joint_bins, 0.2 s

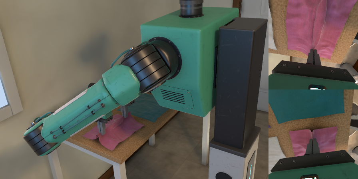R joints 52 32 -81 110 56 -89 -14, 458 -87 50, 0 0 -100, -100 0 0, 2. L joints 52 31 -82 110 55 -90 -13, 457 86 50, 1 1 -100, -100 -1 -1, 2. Torso joints 727. Base. Camera -359 859 779, 56 -71 -43, -81 -59 -8

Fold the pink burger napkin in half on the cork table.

133 128 132 131 135 122 128 5 133 128 133 130 135 122 127 6 128 128 128 128
